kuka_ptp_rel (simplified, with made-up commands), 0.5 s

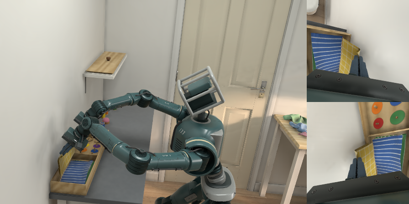R joints 112 -3 -110 49 -90 66 145, 679 19 971, 61 0 -80, -80 0 -61, 2. L joints 101 34 -87 73 -108 73 -48, 677 210 973, 61 0 -79, 79 0 61, 2. Torso joints 246. Base. Camera 256 1441 1752, 2 -93 -36, -100 -5 9

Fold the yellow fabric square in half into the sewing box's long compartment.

R: PTP_REL {A1 -4.30, A2 -1.97, A3 -1.27, A4 -4.59, A5 -1.48, A6 -3.11, A7 -1.23}
L: PTP_REL {A1 -3.30, A2 -1.73, A3 -0.91, A4 -3.56, A5 -1.60, A6 -3.91, A7 -0.72}
L: GRIP(0.6)
